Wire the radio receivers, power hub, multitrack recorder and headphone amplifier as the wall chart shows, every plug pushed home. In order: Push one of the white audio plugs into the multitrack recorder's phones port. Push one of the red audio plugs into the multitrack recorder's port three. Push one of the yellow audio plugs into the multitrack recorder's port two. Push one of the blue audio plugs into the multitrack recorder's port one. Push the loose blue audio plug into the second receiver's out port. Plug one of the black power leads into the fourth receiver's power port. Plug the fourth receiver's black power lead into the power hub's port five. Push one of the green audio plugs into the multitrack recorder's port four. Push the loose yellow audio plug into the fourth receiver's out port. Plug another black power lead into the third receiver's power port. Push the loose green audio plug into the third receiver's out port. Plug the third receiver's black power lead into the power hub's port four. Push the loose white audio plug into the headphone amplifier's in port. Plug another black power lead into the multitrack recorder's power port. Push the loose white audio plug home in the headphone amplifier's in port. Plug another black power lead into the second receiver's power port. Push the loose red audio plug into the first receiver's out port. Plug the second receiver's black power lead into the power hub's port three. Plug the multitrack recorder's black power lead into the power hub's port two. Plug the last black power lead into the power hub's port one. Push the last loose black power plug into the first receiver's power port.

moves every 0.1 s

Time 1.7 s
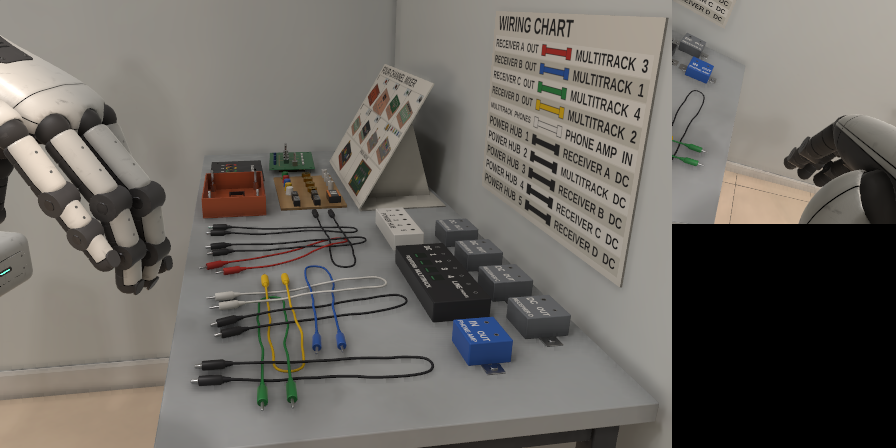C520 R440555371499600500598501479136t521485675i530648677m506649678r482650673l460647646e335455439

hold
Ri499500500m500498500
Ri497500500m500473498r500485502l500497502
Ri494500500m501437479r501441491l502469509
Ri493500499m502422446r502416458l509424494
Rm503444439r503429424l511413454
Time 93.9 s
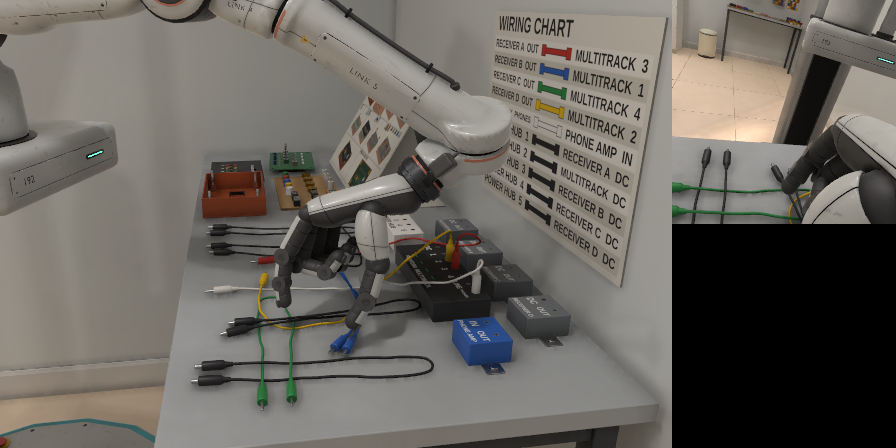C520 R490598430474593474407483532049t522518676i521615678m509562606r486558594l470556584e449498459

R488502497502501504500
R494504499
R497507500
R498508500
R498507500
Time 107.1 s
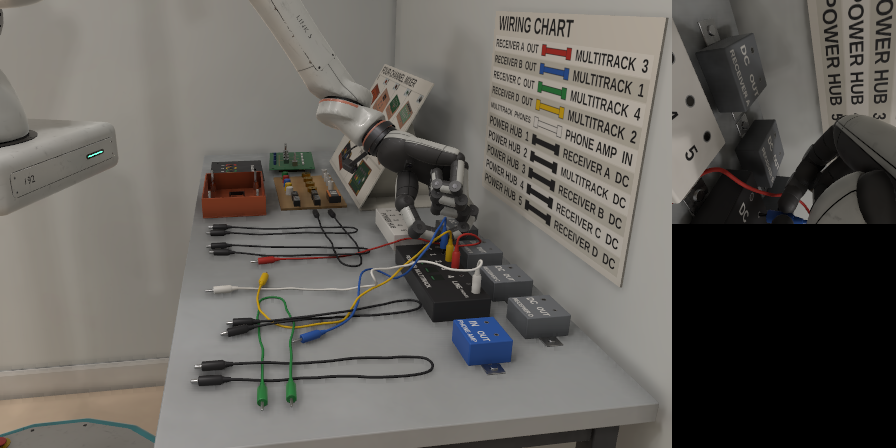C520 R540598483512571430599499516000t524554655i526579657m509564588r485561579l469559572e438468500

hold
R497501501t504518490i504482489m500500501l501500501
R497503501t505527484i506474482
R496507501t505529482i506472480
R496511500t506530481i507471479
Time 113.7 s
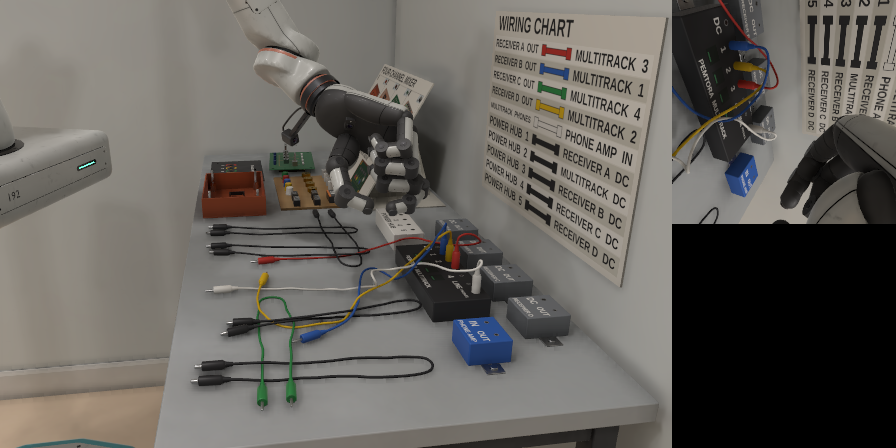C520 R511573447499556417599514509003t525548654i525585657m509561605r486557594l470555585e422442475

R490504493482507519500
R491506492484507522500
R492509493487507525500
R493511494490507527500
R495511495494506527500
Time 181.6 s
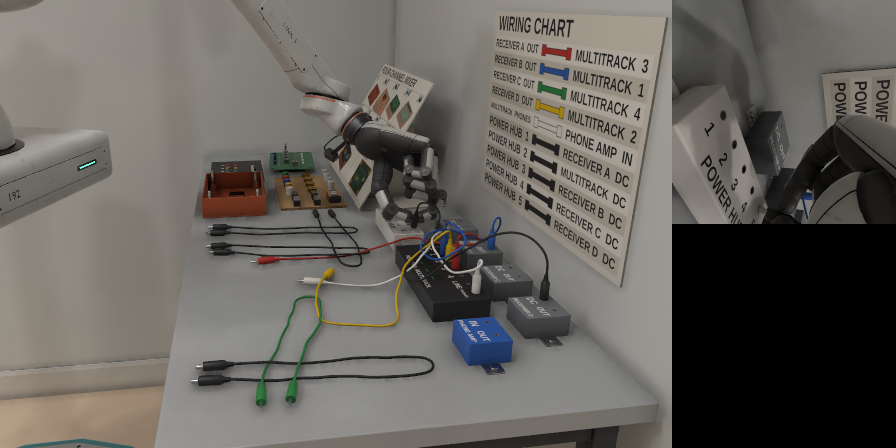C520 R532598509513570430599499517000t524553655i526578657m509564589r485562579l469560572e433473504

R498499501t502515492i503486492
R498499503
R497499504
R496500505
R496500505500500500500
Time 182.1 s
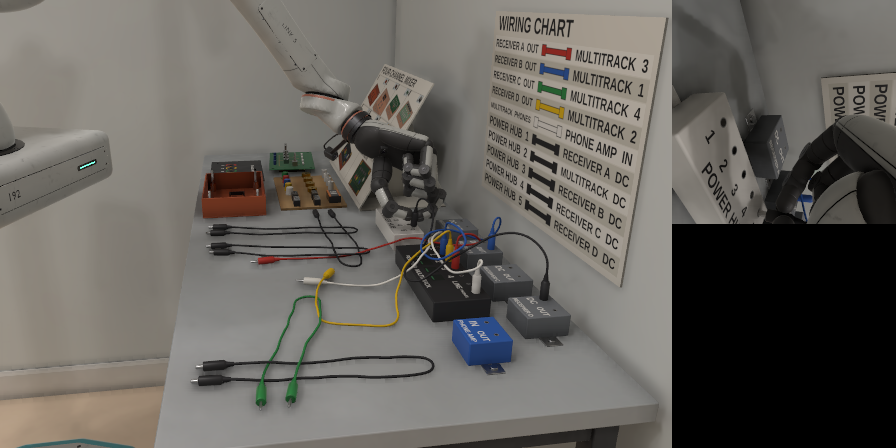C520 R532598511513570430599499517000t523554655i528579658m509564589r485562579l469560572e433474505

R497501504
R497502502
R497503500
hold
R497502499
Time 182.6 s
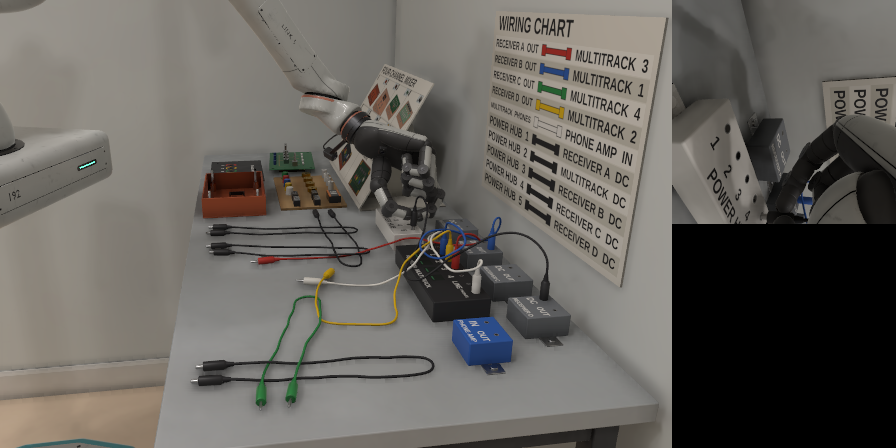C520 R532598512513570430599499517000t523554654i528579658m509564589r485562579l469560572e433474506

hold
Rt505514493
Rt505517491i502481488m500500501r500499500l501499501
R496503499t507526485i504473481r500499501
R496504499t507529483i505471479
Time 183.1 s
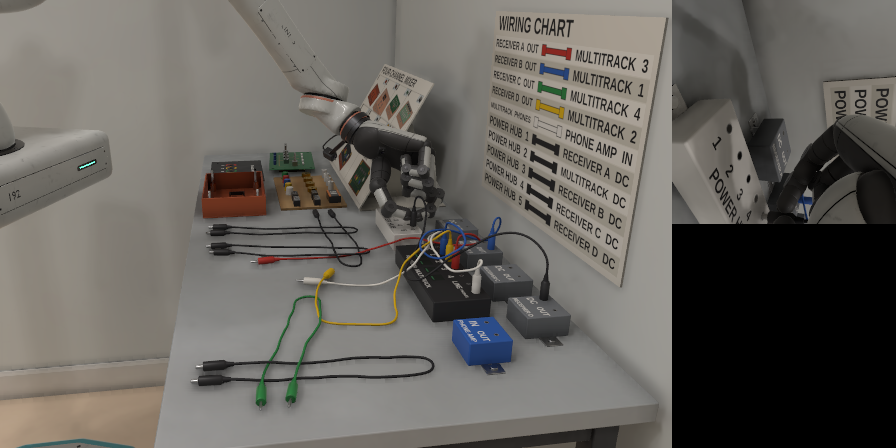C520 R531599512513570430599499517000t522554654i526579658m509564590r485561580l469559573e433474506

R496505499t508530482i506470478
R495507499m500500499r500501499
R494509498
R494510496
R494511497
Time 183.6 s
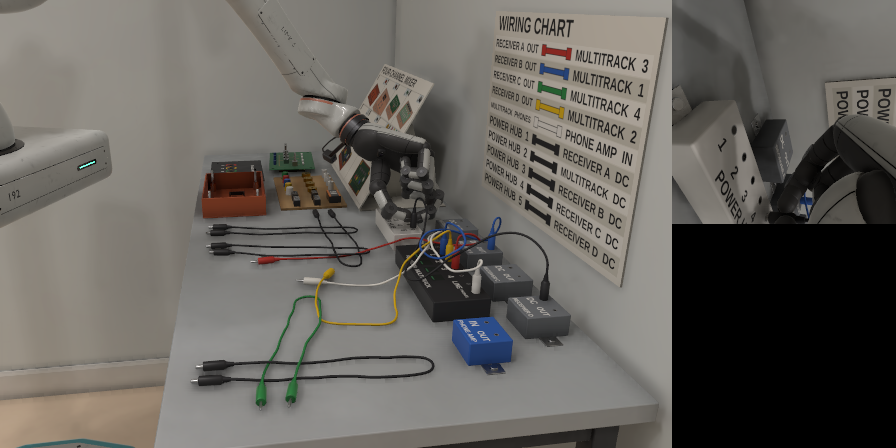C520 R531600512513570430599498517000t522554654i526580658m509564589r486561580l469559573e433475506

R494511498t508529482l500501500
R495508498
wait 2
R495507498
R496503498
R497499498
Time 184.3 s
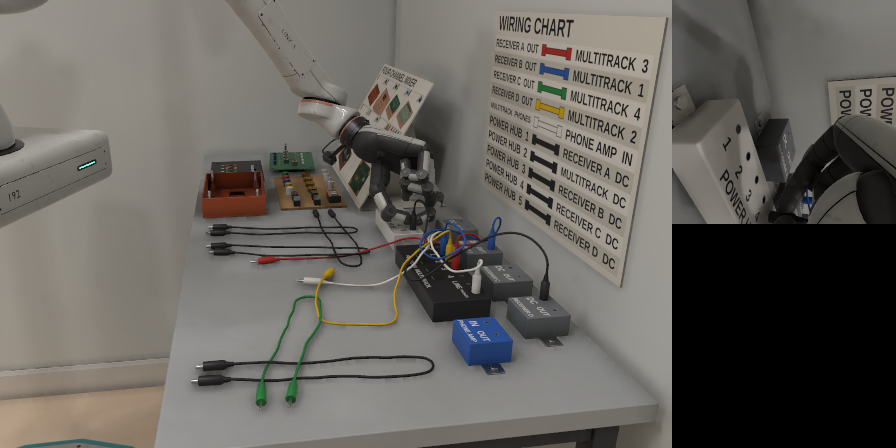C520 R531601512513570430599498517000t522554654i526580659m509564589r486562580l468560572e433476506

R498497498
R498496499
R498496499
hold
hold
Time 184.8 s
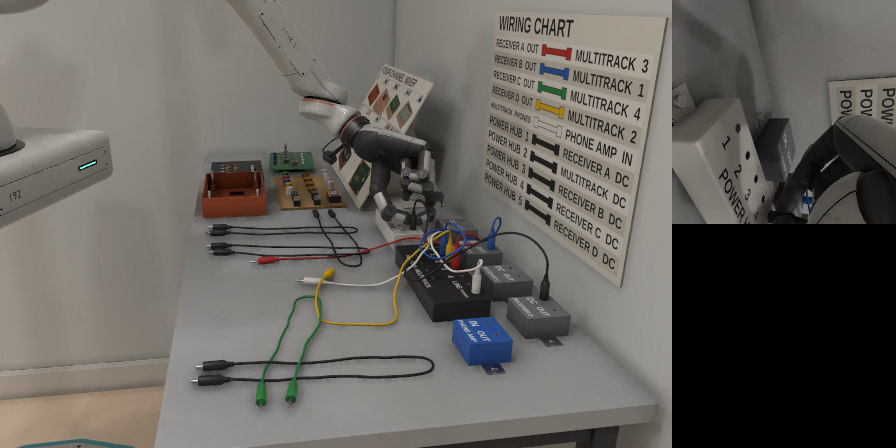C520 R531600512513570430599499517000t522554655i526580659m509564589r486562580l468560572e433475506

hold
R498502499
R497507499
R496507499
Rt505523487i505476484
R498505499t502508496i502491495
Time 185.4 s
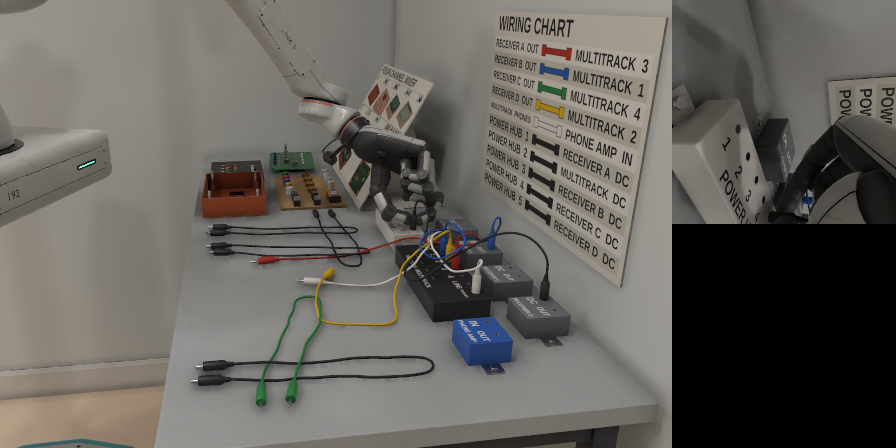C520 R531601512513570430599498517000t522554654i526580659m509564589r486562580l468560572e433476506

R499503499t500499500i500501500
R499502499t501498500
Rt501497500i500502500
R498495500t500497500i499503500
R497488502t500495500i499507499m500499503r500499502l500499502
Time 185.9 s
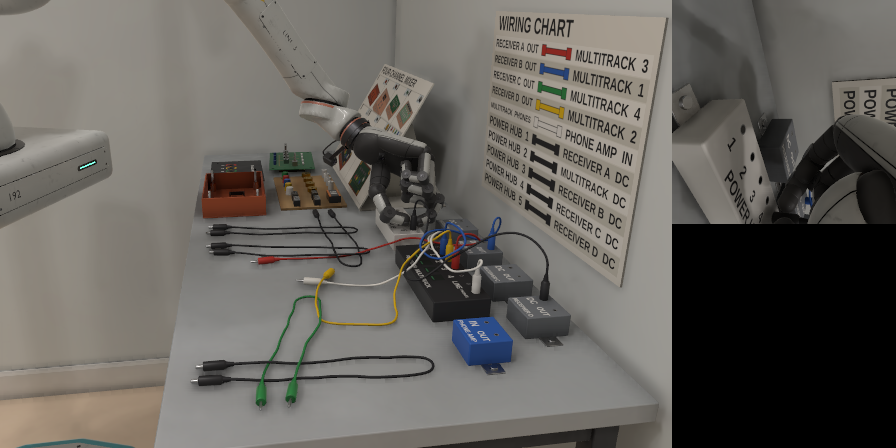C520 R531601512513570430599499517000t522551654i526582659m509564589r486562580l468560572e433476506

R495477505501501499500t501497500i499505499m500499508r500500505l500500504
R493467506502504499500t502498501i500502499m500497511r500499506l501498505
R491457499505512497500t502500500m500498510r500495506l502497508
R490454489508520494500i500499499m500500503r500496506l501498505
R488458476510524493500t501500500i500499499m500500503r500500505l500500504
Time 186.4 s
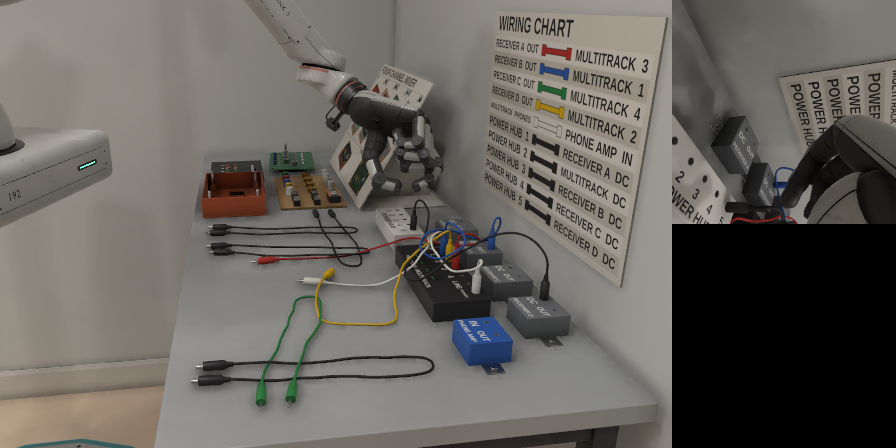C520 R528586513508574433600494505003t524548655i525586657m509561601r486558587l469557580e428464504

R486467467511526492500m500500503r500501505l500500502
R486478462510527492500m500500503r500500503l501500502
R485486460508527492500m500501503r500499502
R485492460507527491500r500499501l501499501
R485495461507527490500m500501502
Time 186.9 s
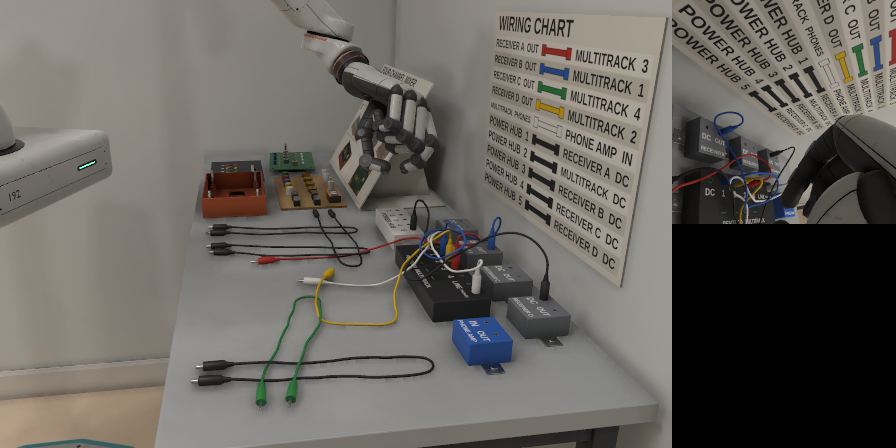C520 R520573496492586449588482456004t524548655i525586657m509561604r486557593l470557583e426454495

R484498462507527490500r500500501l500499501
R485498463506527490500
R485498463505527490500
R485499464504527490500
R484499465503527490500l501500500
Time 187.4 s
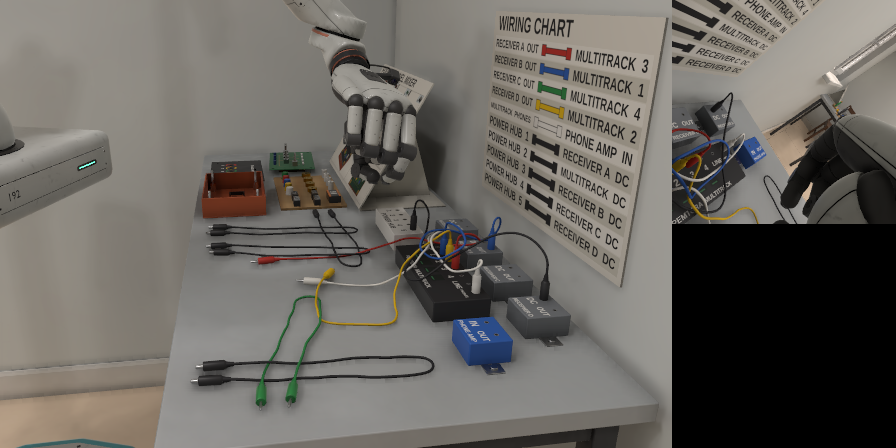C520 R511572476489594467546476415004t524548655i525586657m509562605r486557594l469556584e427451488

R484499465502527490500
R484499465502528490500
R485499466501528490500
R485499466500528490500
R484500466500528490500
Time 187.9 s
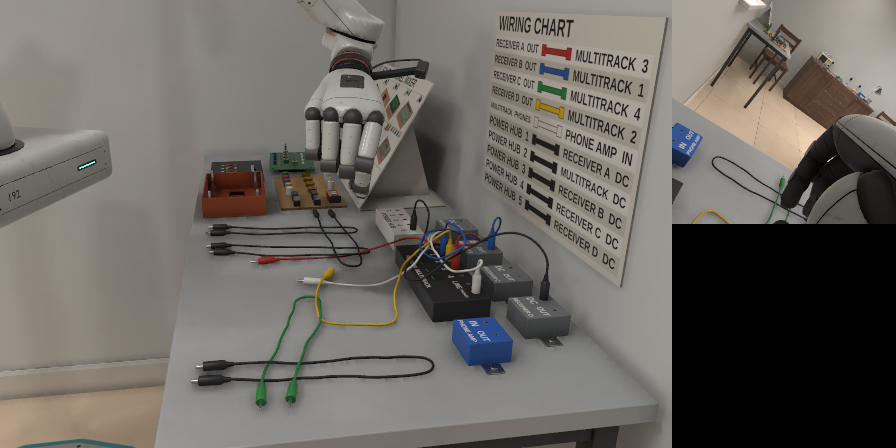C520 R504572458494597475493475403004t524548655i525586657m509562605r486557594l470556584e429451480

R484500466499527490500
R484500466498527490500
R484501466498528491500
R485503467497528492500
R485506466496527492500
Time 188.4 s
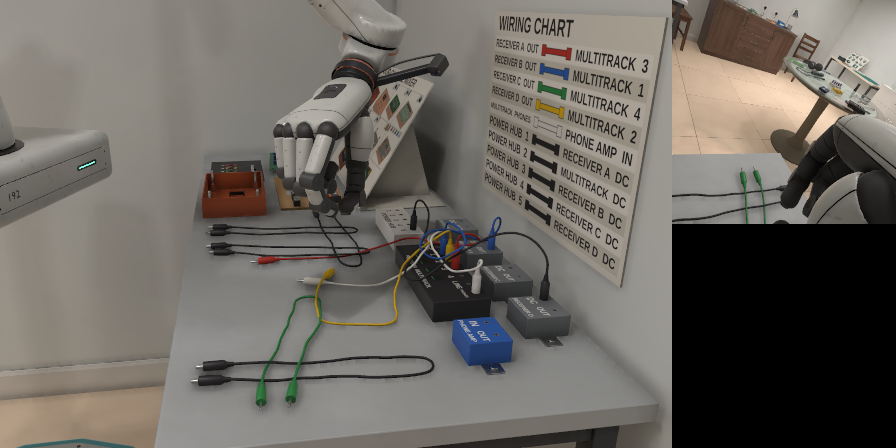C520 R496573440500597474442479422004t524548655i525586657m509562605r486557594l470556584e433452471

R484511466496527493500
R485516467496528493500
R486522469495528493500
R487528470494528494500
R488533472494527495500
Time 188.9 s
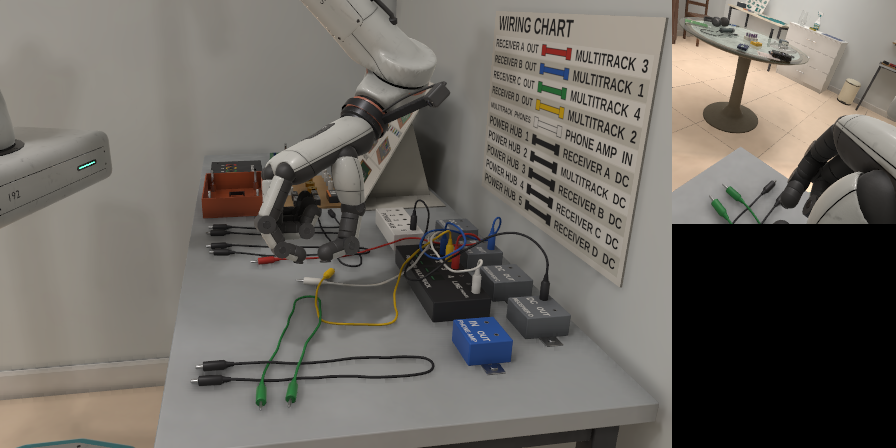C520 R488583423497594465408484465004t524548655i525586657m509562605r486557594l470556584e441461460

R490537473494525496500
R491537474495523497500
R494532478496517497500
R497525482497511498500
R498516489499505498500
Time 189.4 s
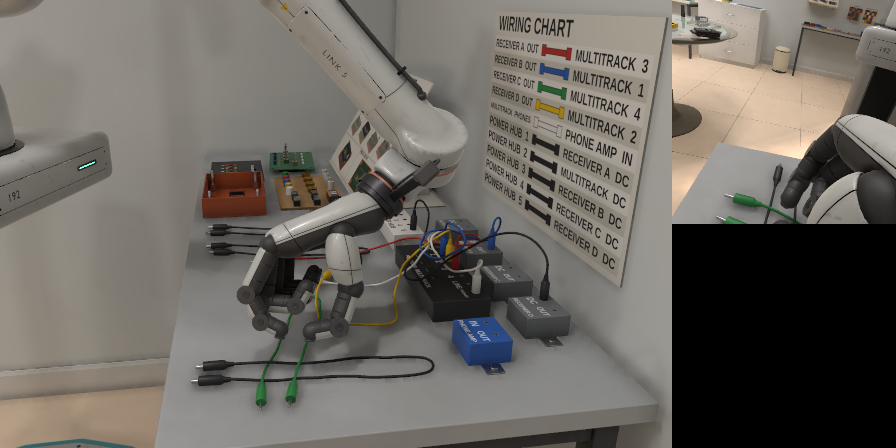C520 R484601410486590459401487504004t524548655i525586657m509562605r486557594l470556584e450480449

R499509494
R499502498
hold
hold
hold
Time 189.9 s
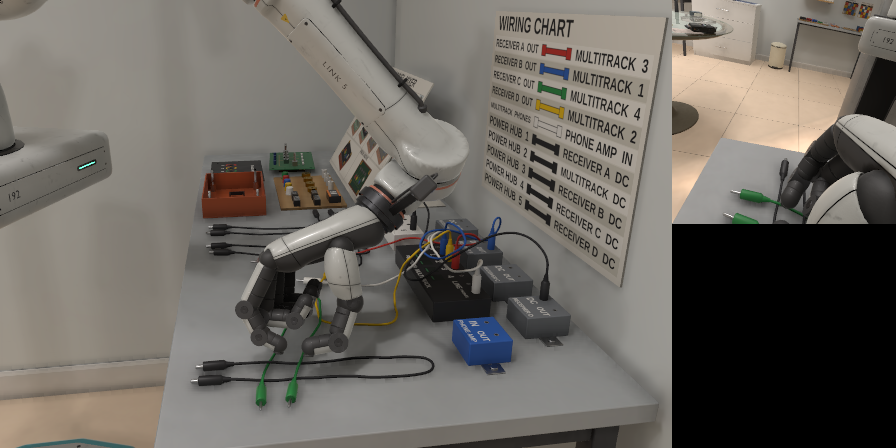C520 R484604408487590459401488505004t524548655i525586657m509562605r486557594l470556584e450481447

R499501497
R499502493
R499504487500499500500
R499507484
R499511485500499500500
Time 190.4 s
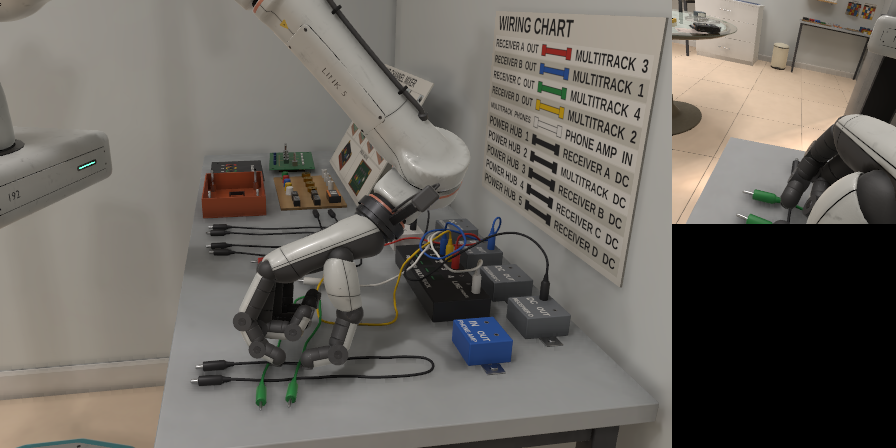C520 R484606404487590459401487504004t524548655i525586657m509562605r486557594l470556584e450483445

R499512489
R498511493
R499506497
R500502499
R500500500
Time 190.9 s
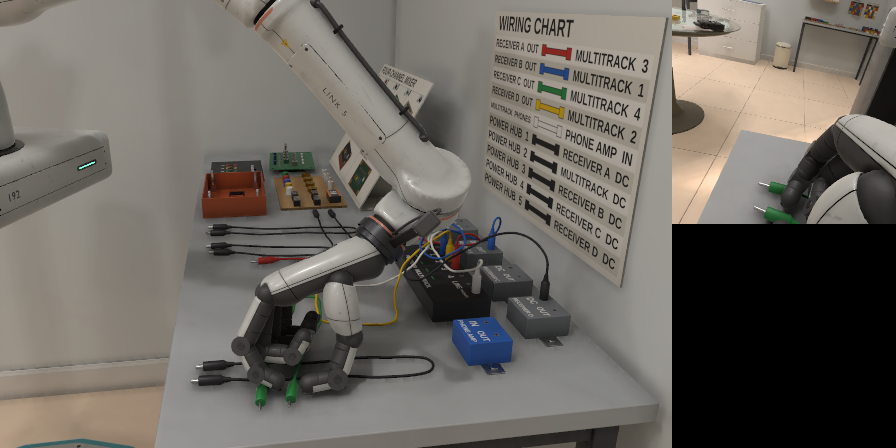C520 R484611400487590459401487503004t524548655i525586657m509562605r486557594l470556584e451488443

hold
Rt500503500i500497500
Rt500505500i501495500
hold
Rt500504500i501495500
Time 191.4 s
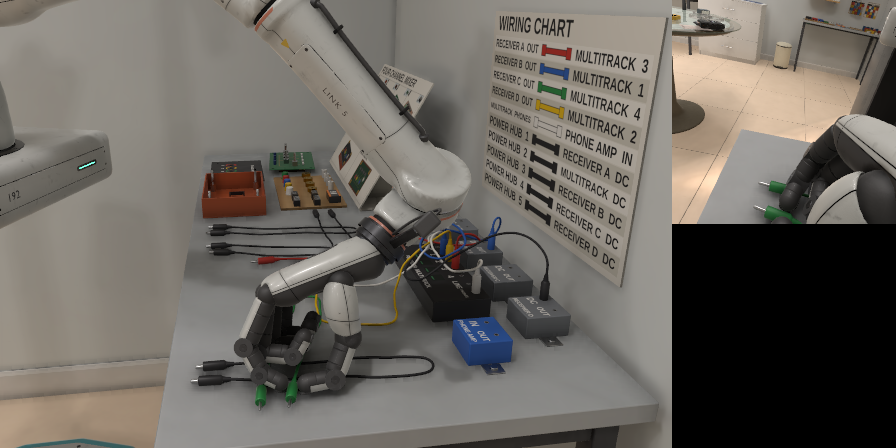C520 R484611400487590459401487503000t524552655i526582657m509562605r486557594l470556584e451488443

Rt500503500i500495500
Rt500503500i500495500
Rt500500499i500498499r500500499
Rt501502498i501498498m500500496r500500496l500500497
Ri501498497m500499495l501500496
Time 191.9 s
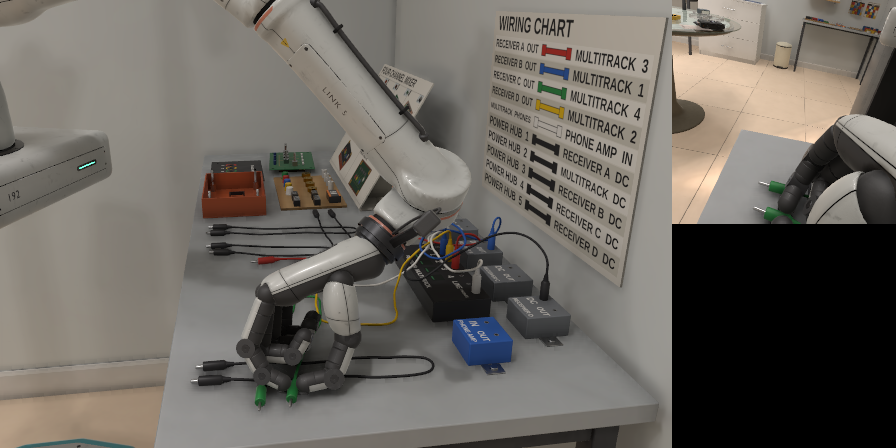C520 R484611400487590459401488503000t524553655i526579657m509562605r486557594l470556584e451487443

R499498500t501505498i501496498r500500496
R499495500t500503499i500497499m500500495r500500496l501501496
R499490500r500501496l500501497
R499488500
R499491500r500502498
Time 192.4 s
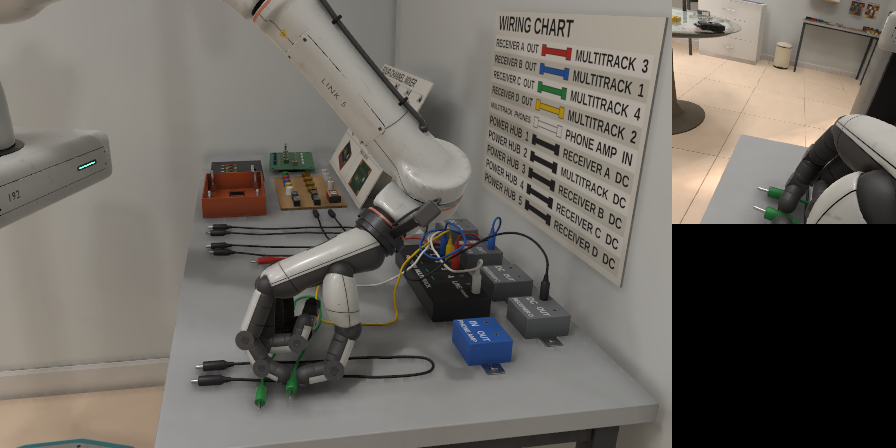C520 R484608400488590459401488503000t524553655i526579657m509562597r486558586l470557578e450485443

hold
hold
hold
hold
hold
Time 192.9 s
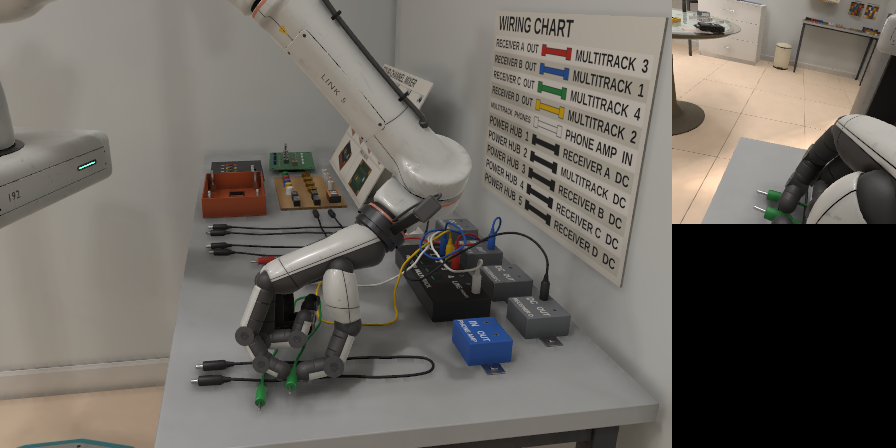C520 R484607400487590459401488503000t524553655i526579657m509562597r486559586l470557578e450484443

hold
hold
R499495500t501504498i501496498
R500489501500499500500t501506498i501494498m500501497r499501498l500501498
R504480505501492501500t501506497i501494497m500500496r499501496l500501497
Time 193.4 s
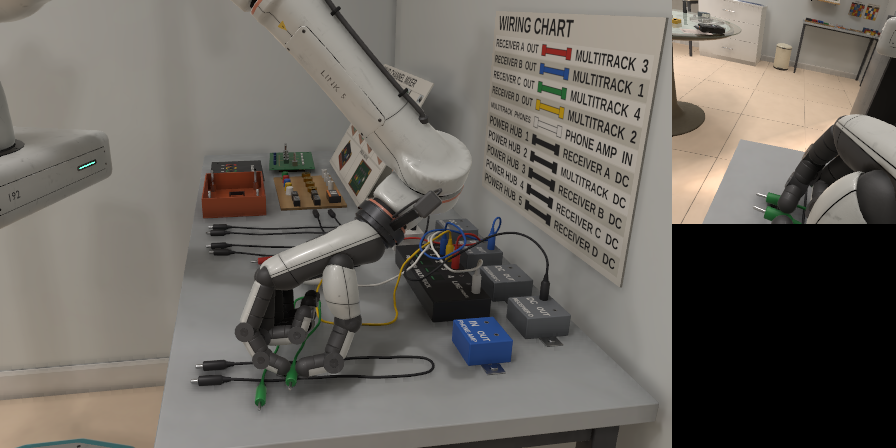C520 R484606400487590459401487503000t524553655i526579657m509562597r486559585l470557578e450483444

R509474511502485502500m500500496
R515472519502477503500t501507497i501494497m500501496r500501496l500501497
R520474524503470505500t501508496i502493496
R522477525503466507500t501509496i502492496m500501497r500501498l500501498
R521480523502466508500t501510495i502490495m500501498
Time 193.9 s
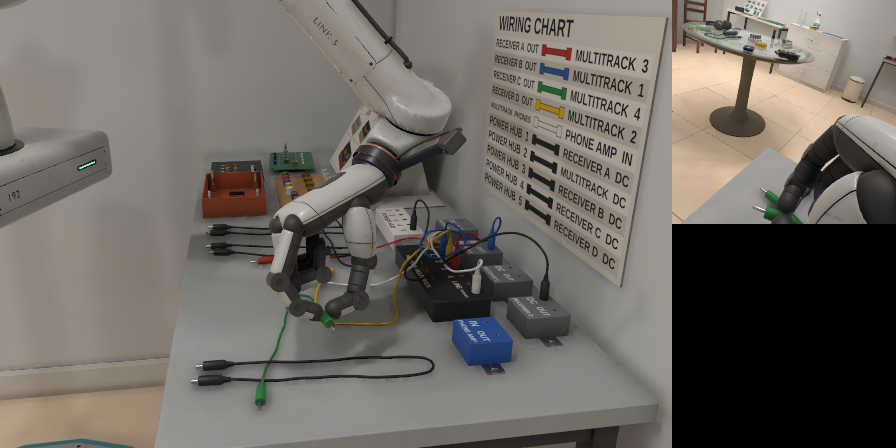C520 R494592410500592462412482456000t524553655i527579657m509563590r486560580l469559573e445469456

R520482522501466508500t501511494
R519483521501467509500t501512494i501488494
R519484521500467511500r500501499
R519484520499467511500t502512494
R518485519499468512500
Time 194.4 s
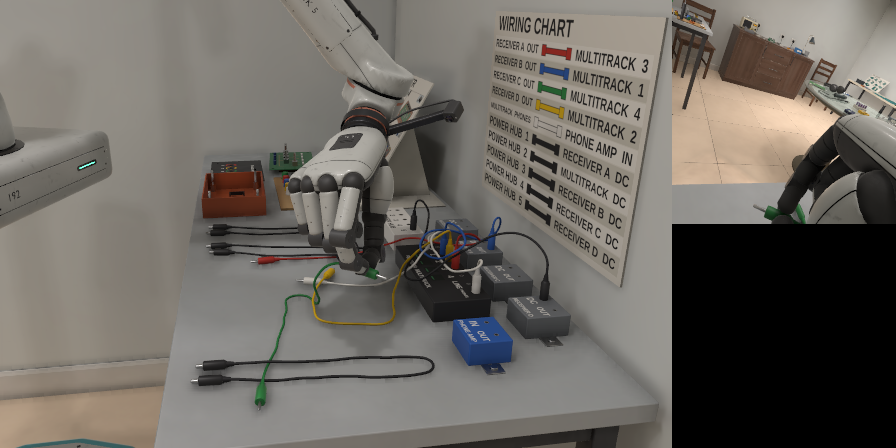C520 R505583422505594466461470413000t524553655i526579657m509564589r486561579l469559573e439458467

R517485518498468512500
R518487519497468512500
R518488519496468513500
R519489520495468514500
R519490520495469514500
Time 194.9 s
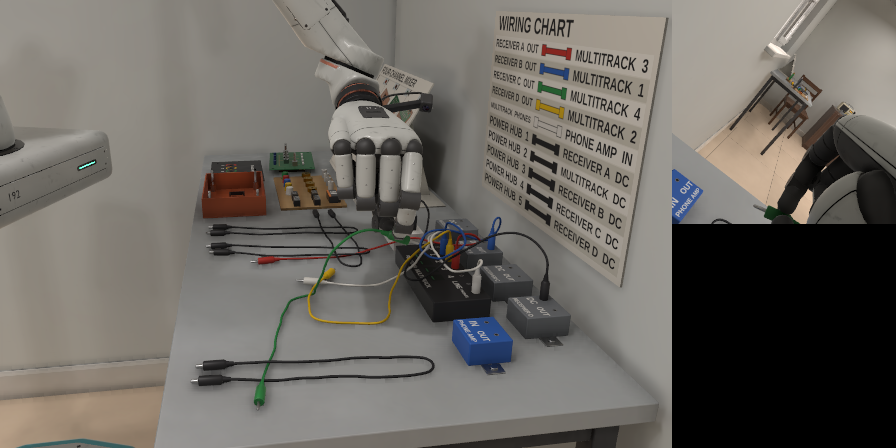C520 R516576433501593463527464411000t524553655i526579657m509564589r486561579l469559572e433451471

R518492521494469514500
R519494522493469513500
R519497522493470513500
R520499522492470513500
R520502523491470513500
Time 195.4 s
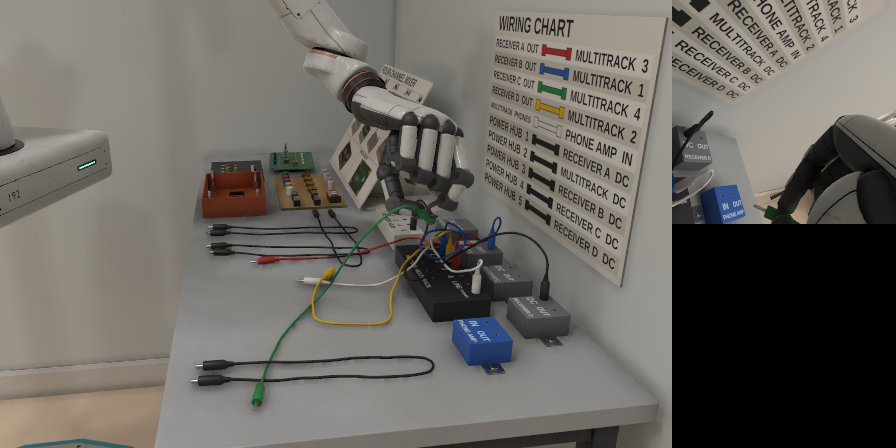C520 R527574445501587450580469448000t524553655i526579657m509564589r486561579l469559572e430449474

R520506523490470513500
R519511523489469513500
R519517522489469512500
R517525518489471511500
R516530514489473511500
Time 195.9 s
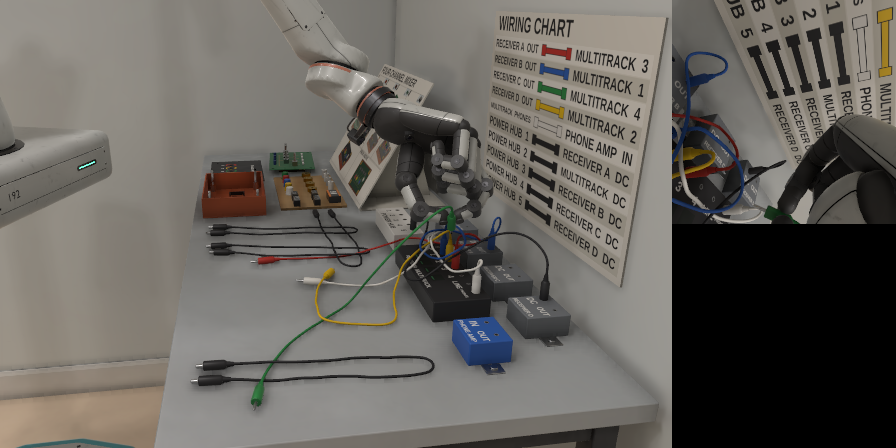C520 R537580455510576436599487500000t524553655i526579657m509564589r486561579l469559572e433453475

R514529508492478508500
R511525503495484505500
R507518500498492502500
R505509500
R502503499t501511495i502490494
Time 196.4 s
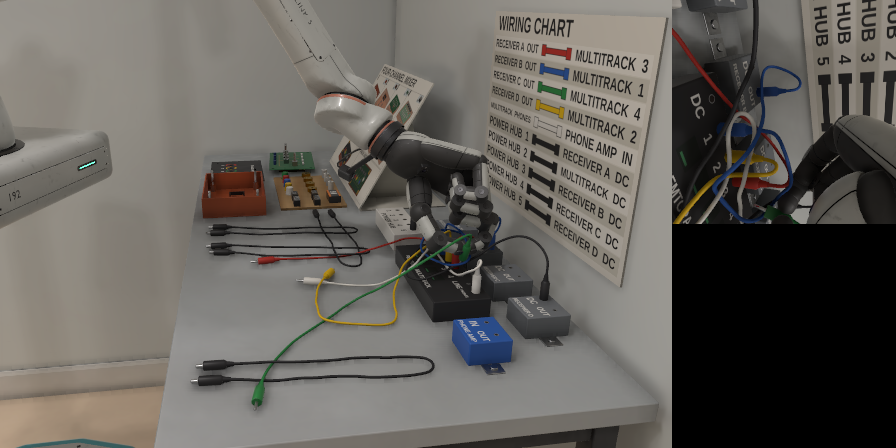C520 R544593459521570431595501530000t524553655i526578657m509564589r486561579l469559572e439461475

Rt501507497i502493496l501501499
Rt501506497i501494497
hold
hold
hold
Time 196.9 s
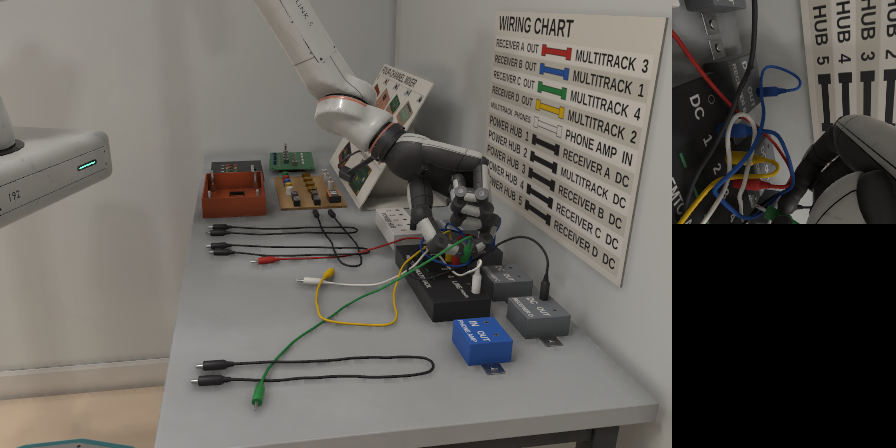C520 R545593459521570432595500530000t524553655i526578657m509564589r486561579l469560572e439461475

hold
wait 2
R499493498500499500500
R499485497
R499479497l500499500
R499478498
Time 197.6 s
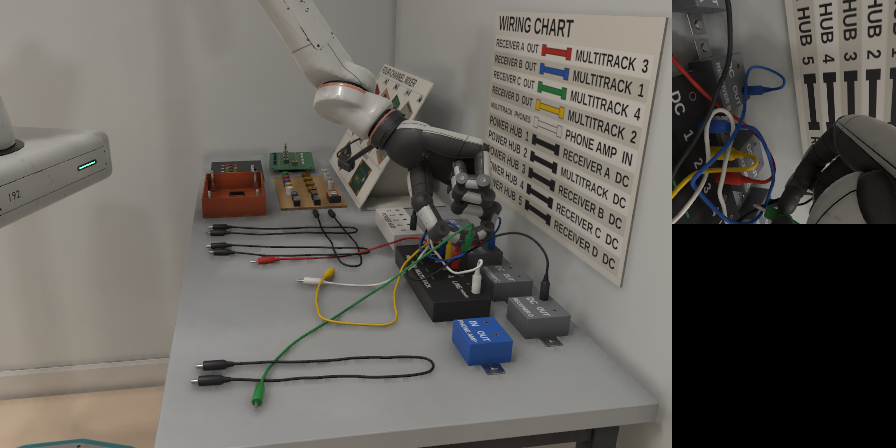C520 R545587458522570432595500531000t524553655i526578657m509564589r486561579l469560572e437458474

R500479496
R500482493
R501488489
R501495487
R501502488
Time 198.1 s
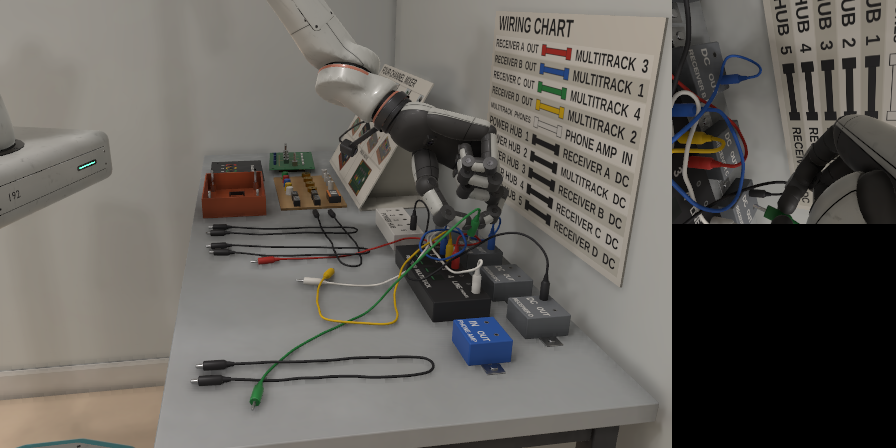C520 R546581454522570432595500531000t524553655i526578657m509564589r486561579l468559572e434453471

R500508490
R500514494500500499500
R499518497
R499519499
R499518501
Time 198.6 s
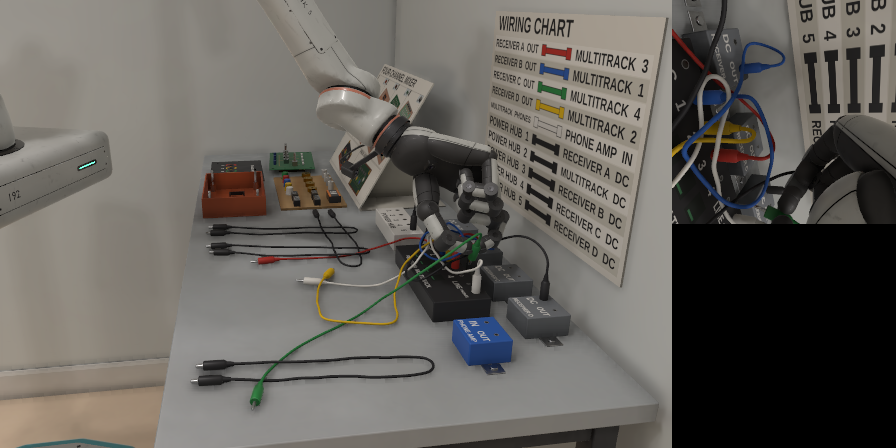C520 R546590451522570432595500530000t524553655i526578657m509564589r486561579l468559572e438458470

R498513504
R497508506
R498503508
R497502510
R497500511
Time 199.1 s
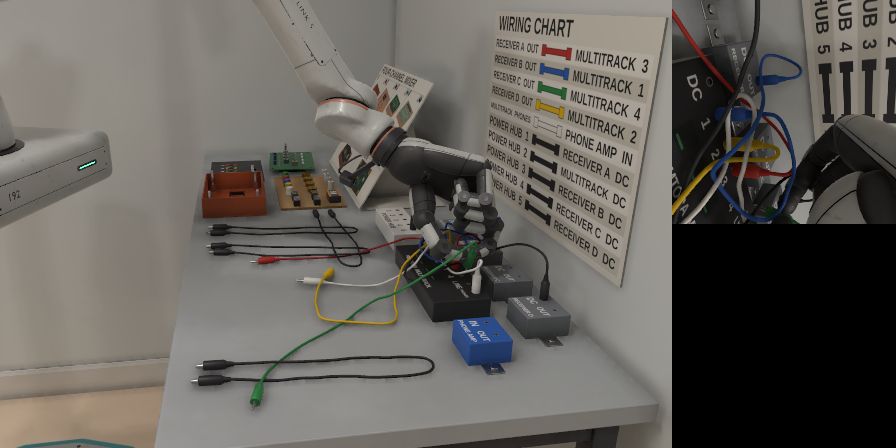C520 R545594456522570432595499530000t524553655i526578657m509564589r486561579l468559572e440462473

R497499511
R498499506
hold
hold
hold
R499501499t501507497
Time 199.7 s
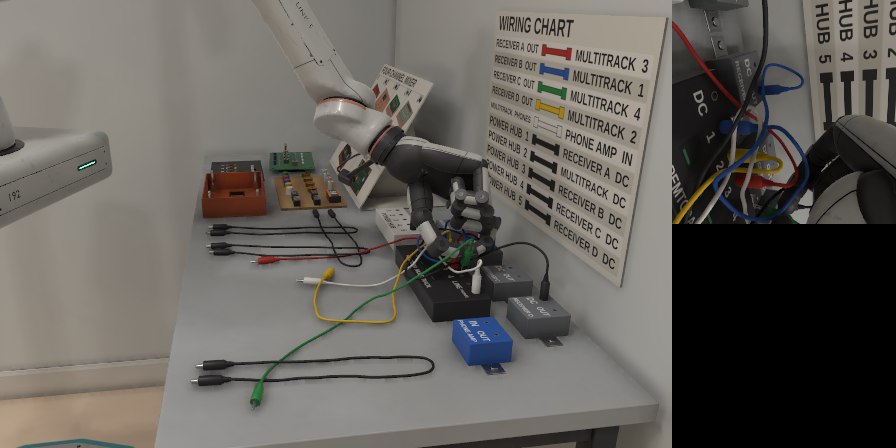C520 R545594458522570432595499531000t524553655i526578657m509564589r486561579l468559572e440462474

R499504499t501508496i502493496
R500505499500501500500
R501504498
R499502498i501492496
R496501498
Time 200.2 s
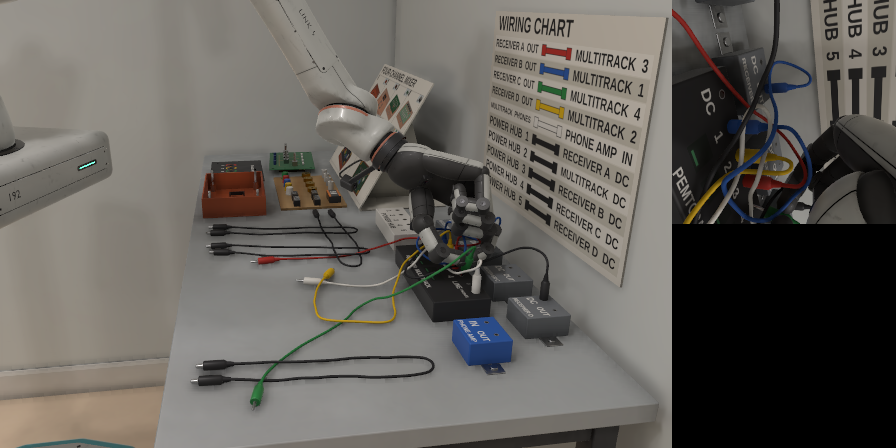C520 R545597458521570432595500530000t525553655i527578657m509564589r486561579l468559572e441464475

R498500499
R501499500
R499499500
R496500499
R497500500
